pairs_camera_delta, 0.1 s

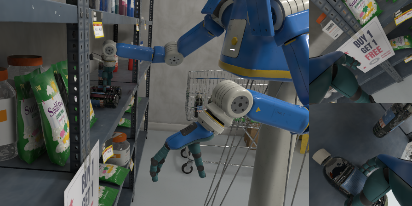R -251 -60 1484, -5 99 -16, -6 16 99, 77, tips 15 1 125, 21 92 126, 4 93 126. L 59 172 703, -5 96 26, 99 2 13, 96, tips 15 12 123, 21 -106 124, 4 -106 125. Base. Camera 384, 5 -96 -26

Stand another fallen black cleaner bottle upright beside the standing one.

R: position x=+1 y=+2 z=+0 rotation rx=+0.1 ry=-0.1 rz=-1.1 grip=-10 thumb thumb_x=+0 thumb_y=+5 thumb_z=+0 index index_x=+0 index_y=-3 index_z=+0 middle middle_x=+0 middle_y=-2 middle_z=+0 | L: position x=+0 y=+0 z=+0 rotation rx=+0.0 ry=+0.0 rz=+0.1 | base forward=+0 left=+0 turn_left=+0.0
